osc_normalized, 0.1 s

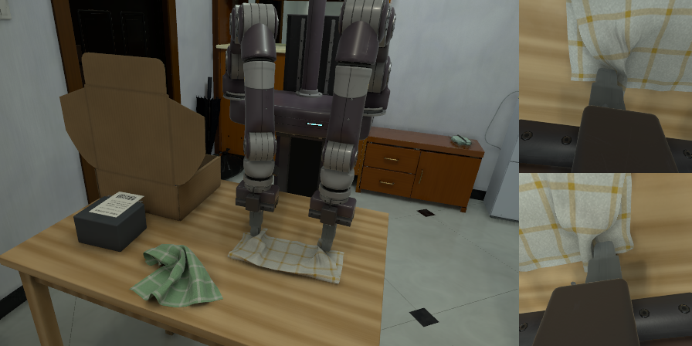R 408 -1 25, -1 -1 -100, 8 -100 1, 0. L 401 178 29, 1 0 -100, -5 -100 0, 0. Base. Camera 1106 253 510, -86 -31 -41, -35 93 4

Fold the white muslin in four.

[-0.002, 0.013, -0.012, 0.000, 0.000, 0.000, 1.00, 0.001, -0.010, -0.019, 0.000, 0.000, 0.000, 1.00, 0.000, 0.000, 0.000]
